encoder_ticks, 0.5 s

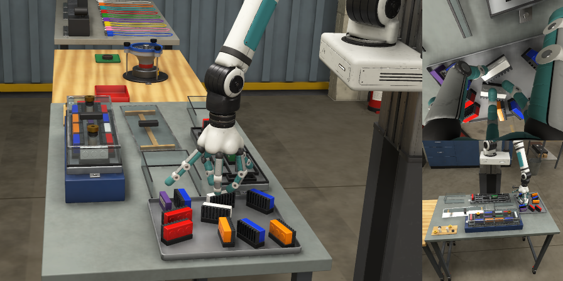R joints -37 50 98 0 31 -79, 492 328 919, 0 0 -100, -44 90 0, 38, tips 0 -27 147, 113 -37 129, 16 22 146, -16 22 146, -112 -36 130. Torso joints 836. Base. Camera 696 1819 1583, -11 -93 -35, -99 10 5
1625,2622,3167,2047,2403,1152,38,0,-27,147,113,-37,129,16,22,146,-16,22,146,-112,-36,130,836,0,0,2048

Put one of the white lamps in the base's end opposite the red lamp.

1625,2643,3160,2048,2386,1153,36,0,-25,147,113,-36,130,15,21,146,-15,21,146,-113,-36,129,836,0,0,2048
